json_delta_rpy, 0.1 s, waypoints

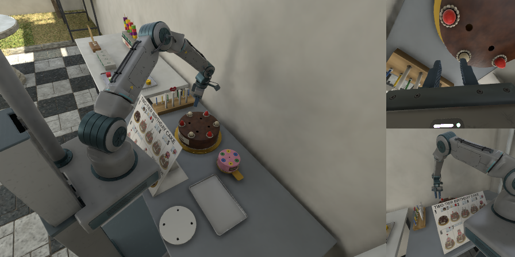R 640 118 168, -8 14 -99, -86 -51 0, 34. Base. Camera -86 -489 882, 54 46 -70, 69 -72 6

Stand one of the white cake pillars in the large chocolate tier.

{"arm": {"position": {"x": -2.1, "y": 65.5, "z": 6.9}, "rotation": {"roll": -2.9, "pitch": -1.3, "yaw": 16.0}}, "base": {"forward": 0.9, "left": 0.0, "turn_left": 0.0}}
